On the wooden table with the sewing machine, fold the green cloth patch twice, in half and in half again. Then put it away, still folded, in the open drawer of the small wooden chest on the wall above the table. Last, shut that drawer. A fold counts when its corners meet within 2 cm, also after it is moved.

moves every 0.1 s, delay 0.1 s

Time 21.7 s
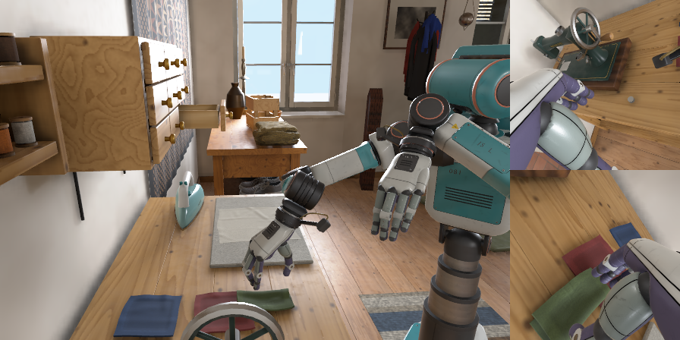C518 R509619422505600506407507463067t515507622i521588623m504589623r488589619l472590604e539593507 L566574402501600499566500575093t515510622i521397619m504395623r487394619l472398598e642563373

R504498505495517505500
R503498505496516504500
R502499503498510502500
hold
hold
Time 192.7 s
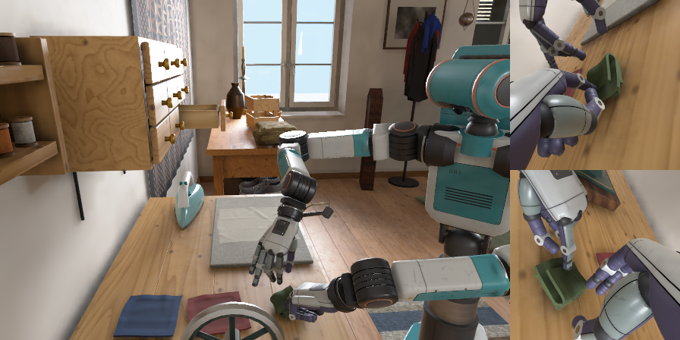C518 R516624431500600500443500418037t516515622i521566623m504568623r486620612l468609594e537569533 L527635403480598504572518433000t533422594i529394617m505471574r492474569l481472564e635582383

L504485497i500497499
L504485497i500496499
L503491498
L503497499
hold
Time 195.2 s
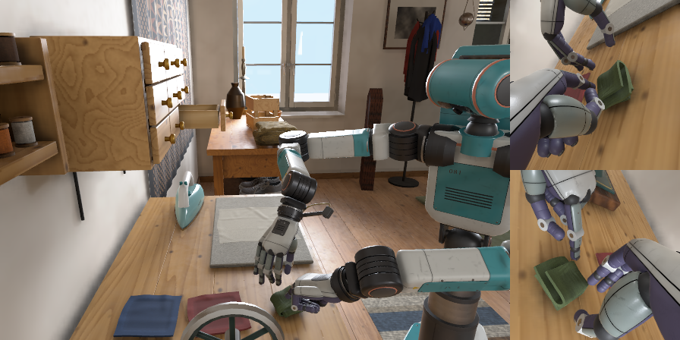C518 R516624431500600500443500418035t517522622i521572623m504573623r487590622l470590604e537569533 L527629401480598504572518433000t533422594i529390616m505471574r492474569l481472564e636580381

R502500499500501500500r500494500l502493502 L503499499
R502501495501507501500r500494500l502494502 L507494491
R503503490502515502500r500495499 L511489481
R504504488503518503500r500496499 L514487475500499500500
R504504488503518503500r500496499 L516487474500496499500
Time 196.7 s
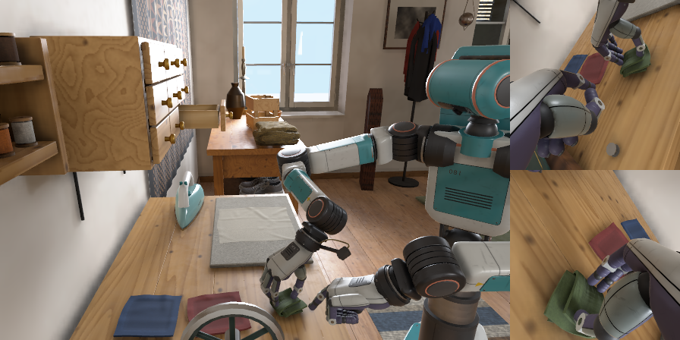C518 R517634421496600509409500458035t516522622i521572623m504573623r488573619l473582606e534577509 L540618380484599501585514449000t533422594i529390616m505471574r492474569l481472564e650572369

R502509500
R502507501501500500500
hold
R501506501
hold
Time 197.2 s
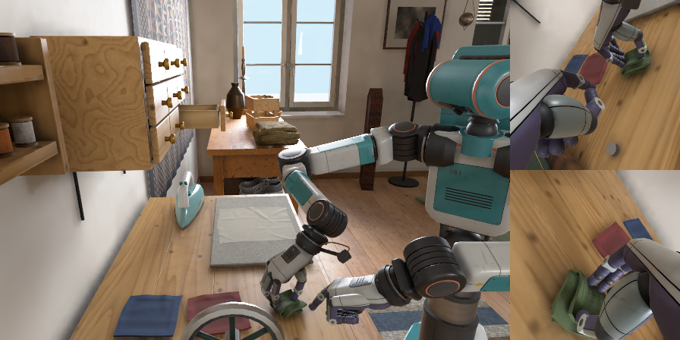C518 R517634421496600509409500458035t515522621i521572623m504572623r488573619l473582606e534578509 L540618380484599501585514449000t533422594i529390616m505471574r492474569l481472564e650572369

hold
hold
L501501500
hold
hold
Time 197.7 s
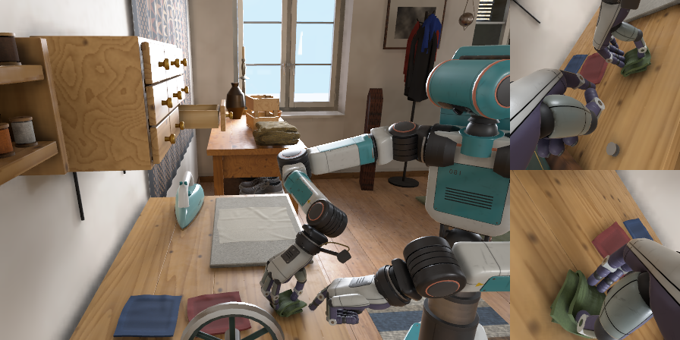C518 R517634421496600509409500458035t515522621i521572623m504572623r488573619l473582606e534578509 L540618380484599501585514449000t533422594i529390616m505471574r492474569l481472564e650572369

hold
Rt503511501i500494500m500494501r499494501l500494501
hold
Ri500494500m500493500r500493500
Ri500494500m500493499r501493499
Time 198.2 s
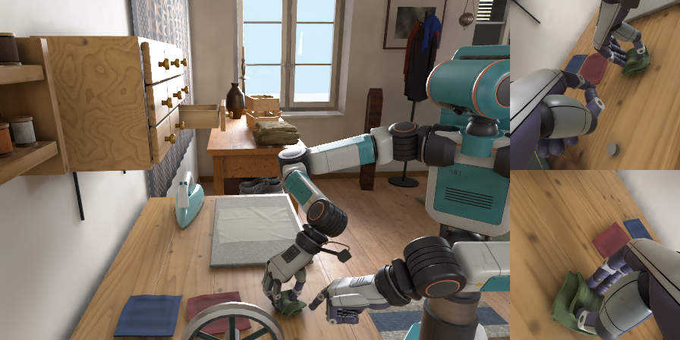C518 R517634421496600509409500458026t515526623i521567623m504567624r487567620l473576607e534578509 L540618381484599501585514449000t533422594i529390616m505471574r492474569l481472564e650572369

Ri500494499
Ri500494499
Ri500497500
Ri500496500
Ri500498500
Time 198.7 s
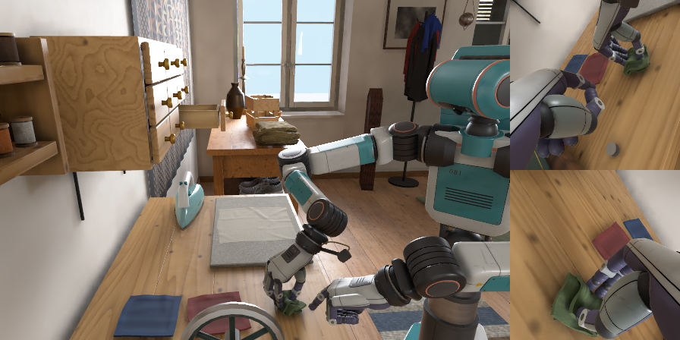C518 R517634421496600509409500458021t515527623i521563623m504563623r488562619l473576607e534578509 L540618380484599501585514449000t533422594i529390616m505471574r492474569l481472564e650572369

hold
hold
Rt503510499i500495499m500495500r500496500
hold
hold
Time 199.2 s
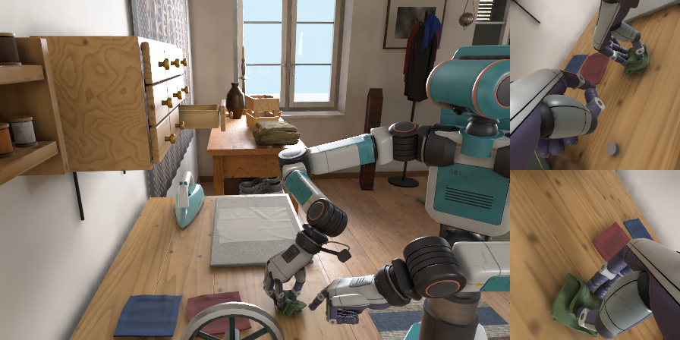C518 R517634421496600509409500458019t515527624i522561622m504560624r488559619l473576607e534578509 L540618380484599501585514449000t533422594i529390616m505471574r492474569l481472564e650572369

hold
hold
hold
hold
hold
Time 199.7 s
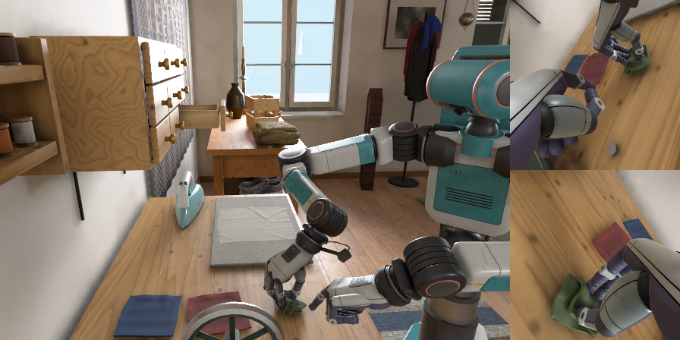C518 R517634421496600509409500458018t515527624i522560622m504560624r488558619l473576607e534578509 L540618380484599501585514449000t533422594i529390616m505471574r492474569l481472564e650572369

hold
R500504501
R501499501
R501496501
R501492501
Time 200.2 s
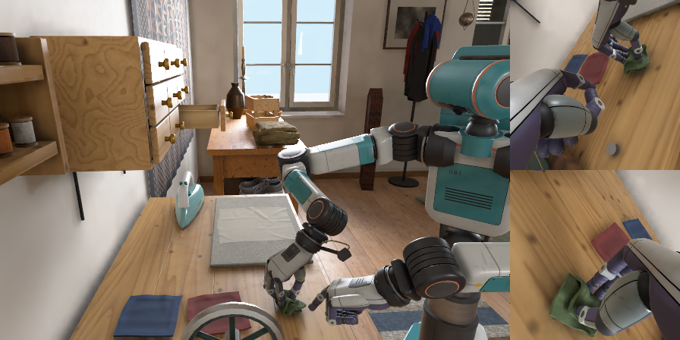C518 R517633421496599509409500458016t517529624i522560622m504560624r488558619l473576607e534577509 L539618380484599501585514449000t533422594i529390616m505471574r492474569l481472564e650572369

R501485501 L502500500
R501479500
R502476500
R502478500e498488504
R502486500e499492503
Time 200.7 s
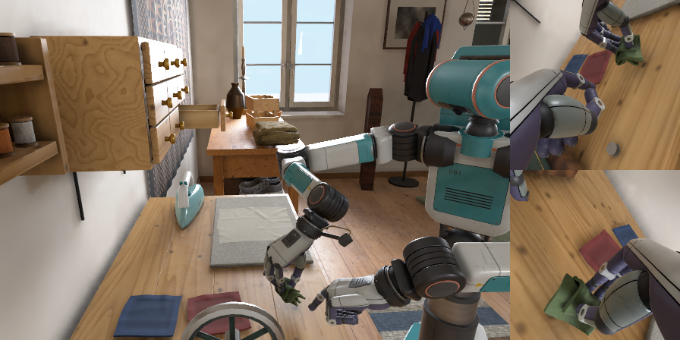C518 R517623421496599509409500458015t517530624i522560622m504560624r488558619l473576607e533574509 L539618380484599501585514449000t533422594i529390616m505471574r492474569l481472564e650572369

hold
hold
R501501500
hold
hold
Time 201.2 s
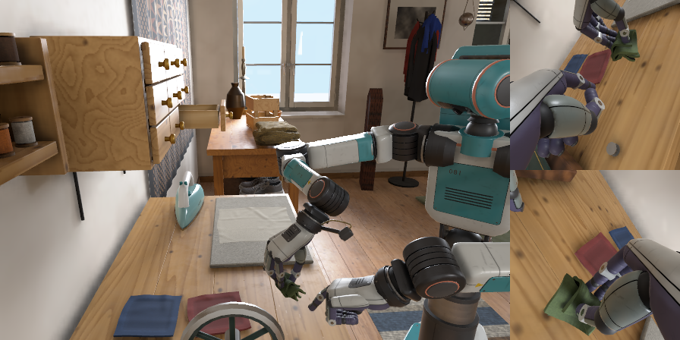C518 R517621421496599509409500458015t517530624i522560622m504560624r488558619l473576607e533572509 L539618380484599501585514449000t533422594i529390616m505471574r492474569l481472564e650572369

R502499500 L502499500
R502495500e502503504 L502495500e489502509
R502490500e504502504 L502489501e489502512
R502485500e505497504 L502485501e489498514
R501482500500500501500e505493504 L502482500e488492515
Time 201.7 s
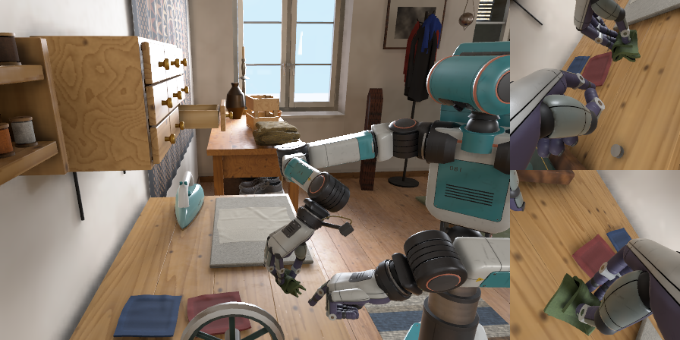C518 R517616421496599509409500458015t517530624i522560622m504560624r488558619l473576607e534572509 L539613380484599501585514449000t533422594i529390616m505471574r492474569l481472564e650571371

R501478500e505490504 L502479500499500500500e488488515
R502474500e505488504 L502475501e488486515
R502476500e505487504 L502476501e488484514
R502480500e504486504 L503479500e488483514
R501481500e504486504 L502481500e488483514
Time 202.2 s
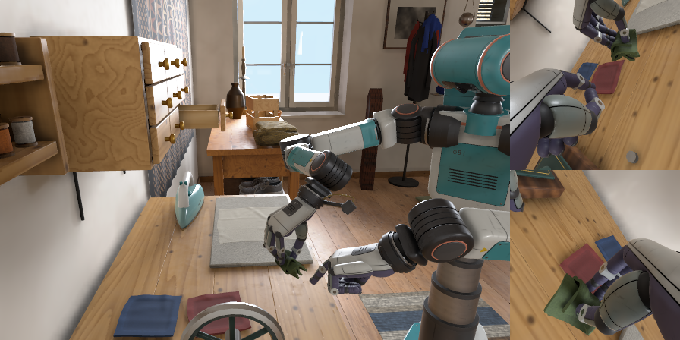C518 R517603421495599509409499458015t517530624i522560622m504560624r488558619l473576607e537565509 L540600380484599500585514449000t533422594i529390616m505471574r492474569l481472564e649564375

R501480500e504486504 L502481501e487482514
R502480500e504486504 L502480501e487481514
R502481499e504485504 L502481500e488480513
R502482499e504485504 L502482500e487480513
R502481500e504485504 L502481501e487480513
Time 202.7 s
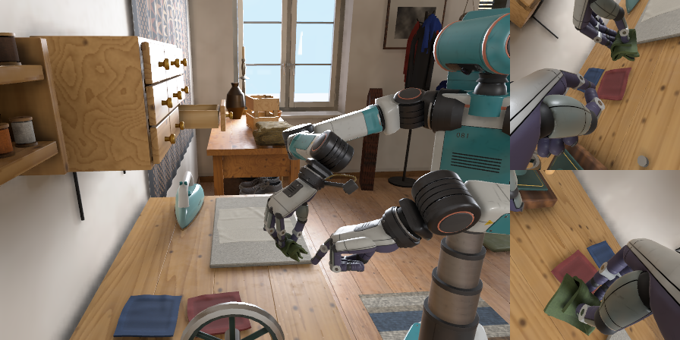C518 R517592421495599509409499458015t517530624i522560622m504560624r488558619l473576607e539556508 L539589380484599501585514449000t533422594i529390616m505471574r492474569l481472564e648555379

R502479501e503485504 L503480501e487480513
R502480500e503485504 L503480501e487480513
R502480499e503485503 L502480500e487479513
R502482500e503486504 L502482501e487479513
R502482500e503486504 L502482501e487478513
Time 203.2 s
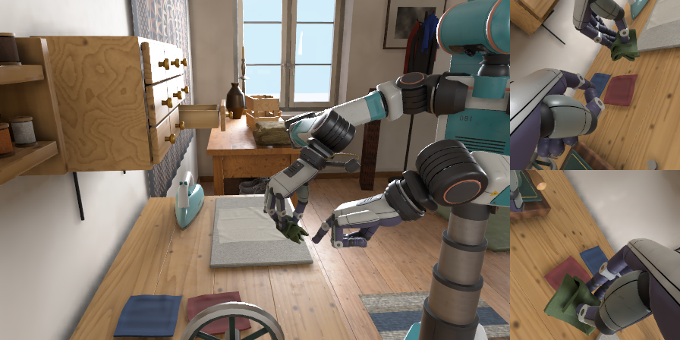C518 R517582421495599509409499458015t517530624i522560622m504560624r488558619l473576607e541549508 L539579380484599501585514449000t533422594i529390616m505471574r492474569l481472564e647547381

R502480500e503485504 L502481500e487478513
R502481500e503485504 L503481500e487478513
R502481500e503485503 L503481501e487478513
R502481500e503486503 L503481501e486477513
R502481500e504486503 L502481501501500500500e486477513
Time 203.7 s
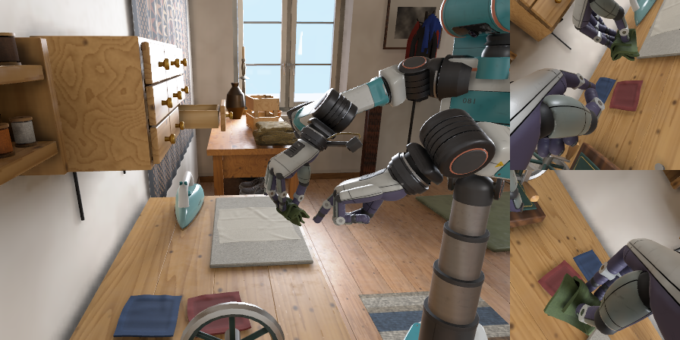C518 R517570421495599509409499458015t517530624i522560622m504560624r488558619l473576607e543540508 L539567380484599501585514449000t533422594i529390616m505471574r492474569l481472564e646536385

R501481500e504486503 L502481501e486477513
R502483500e504488502 L503482501e486478513
R502485500e505489502 L503485501e486479513
R502489500e505493503 L503489501e486482513
R502493500e504499502 L503494500e486489512
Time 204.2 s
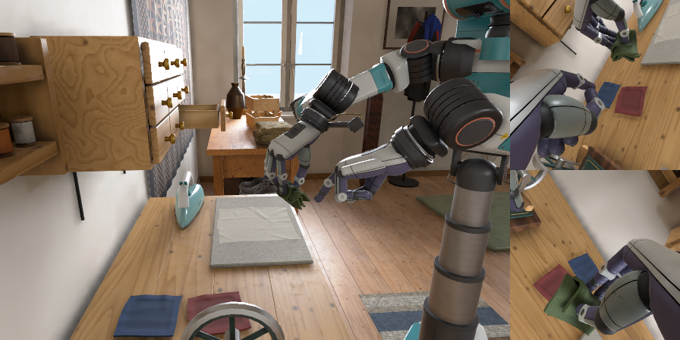C518 R517561421495599509409499458015t517530624i522560622m504560624r488558619l473576607e546533507 L539558380484599501585514449000t533422594i529390616m505471574r492474569l481472564e645527388

R502499500e502504502 Le486494511
L502500501
hold
hold
hold
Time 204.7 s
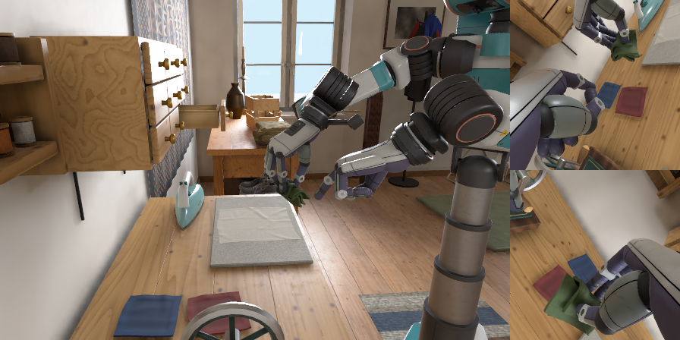C518 R517561421495599509409499458015t517530624i522560622m504560624r488558619l473576607e546535506 L539558380484599501585514449000t533422594i529390616m505471574r492474569l481472564e645528389

R501491511501496500500
R500482523502491500500
R500474533503487501500
R500470538504485501500
R500468541504484501500
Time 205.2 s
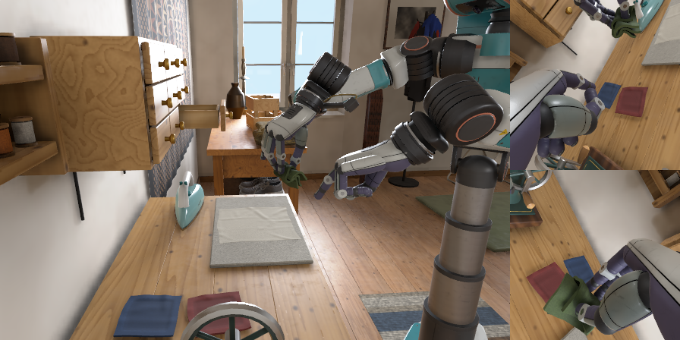C518 R516552432492599512416500445014t518530624i522560622m504559624r488558619l473576607e544530516 L539558380484599501585514449000t533422594i529390616m505471574r492474569l481472564e645528389

R500467542504484501500
R499467543504484501500
R498468543504483501500
R495471543505483501500
R492473544505483501500
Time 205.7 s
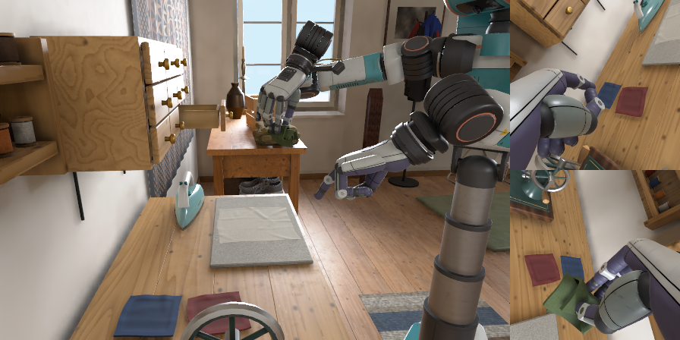C518 R513533459484597516440504420013t519531624i522560622m504559624r488558619l473576607e546512547 L539558380484599501585514449000t533422594i529390616m505471574r492474569l481472564e645528389

R489475545504483501500
R486478546504485501500
R483481546503488501500
R480484546502491501500
R477487546502493501500e522473523
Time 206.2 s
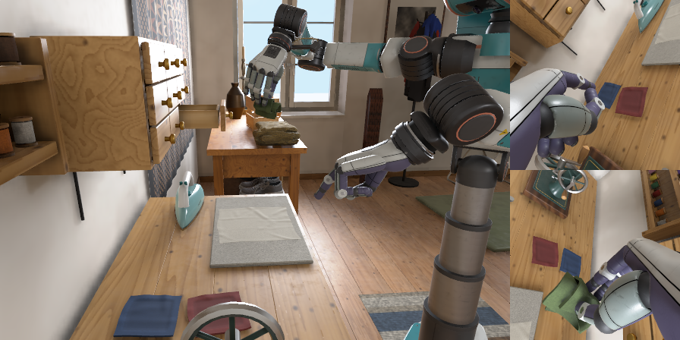C518 R504522484478596517463508408013t519532623i522560622m504559624r488558619l473576607e559489570 L539558380484599501585514449000t533422594i529390616m505471574r492474569l481472564e645528389

R475490546502494500500
R472493545502494500500t499505499
R471496544502494501500
R471497543502494501500
R471496543502494501500
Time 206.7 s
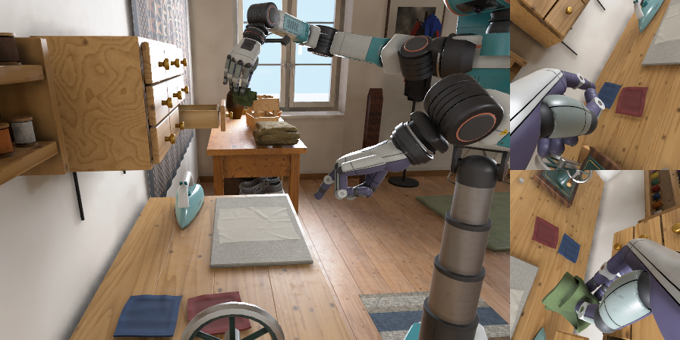C518 R487518509475595518473511404012t519532624i522560622m504559624r488558619l473576607e566483576 L539558380484599501585514449000t533422594i529390616m505471574r492474569l481472564e645528389

R471497543502493501500
R470498542502493501500
R471498541502494501500
R472501538503494501500
R474509525
